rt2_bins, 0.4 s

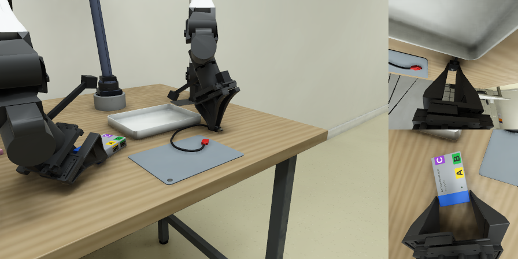R 378 -139 17, -33 44 -84, 78 63 2, 71. L 346 180 14, 45 16 -88, -33 95 1, 19. Camera 949 -218 263, -82 46 -34, 49 87 1

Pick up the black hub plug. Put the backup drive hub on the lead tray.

0 128 130 127 122 127 132 14 128 128 128 128 128 128 225
